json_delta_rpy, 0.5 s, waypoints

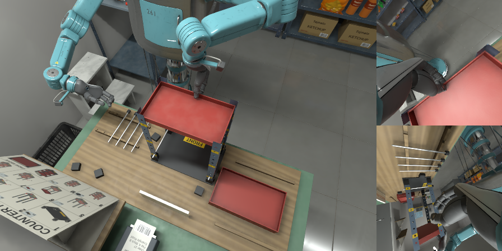R 536 -50 1068, 34 93 14, -71 35 -61, 16, tips 15 31 124, 24 62 125, 7 62 125. L 453 297 1195, 44 1 -90, 90 2 44, 0, tips 16 -40 124, 23 -53 125, 7 -55 125. Base. Camera 895 455 1785, -46 -20 -86, -39 92 -1

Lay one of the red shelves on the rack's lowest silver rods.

{"right": {"position": {"x": -0.2, "y": -0.1, "z": 0.1}, "thumb": {"thumb_x": 0.1, "thumb_y": 0.1, "thumb_z": 0.0}, "index": {"index_x": 0.0, "index_y": -0.8, "index_z": 0.0}, "middle": {"middle_x": 0.2, "middle_y": 0.2, "middle_z": -0.1}}, "left": {"position": {"x": -0.9, "y": 0.6, "z": -201.7}, "rotation": {"roll": 0.7, "pitch": 0.4, "yaw": 0.1}, "thumb": {"thumb_x": 3.2, "thumb_y": -24.7, "thumb_z": -11.0}, "index": {"index_x": -2.1, "index_y": 10.8, "index_z": -4.5}, "middle": {"middle_x": -1.1, "middle_y": 10.4, "middle_z": -5.0}}, "base": {"forward": -0.1, "left": 0.1, "turn_left": 0.0}}
